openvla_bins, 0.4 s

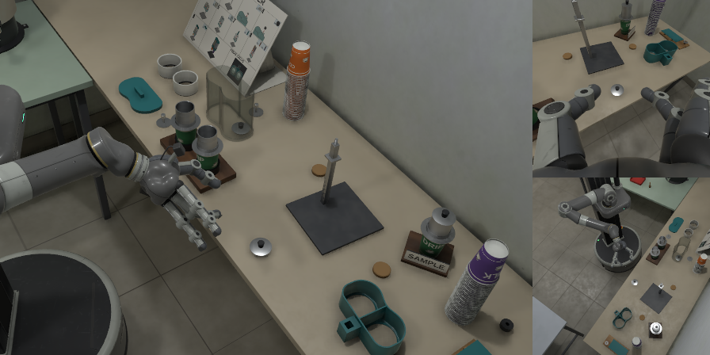R -124 46 1330, 82 36 45, 6 72 -69, 70, tips 0 -48 176, 30 122 159, 0 45 178, -30 122 160. Base. Camera 1217, 6 -69 -73

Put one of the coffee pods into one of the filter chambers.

128 128 128 128 128 128 117 128 128 128 128 128 128 128 128 128 128 128 128 128 128 85
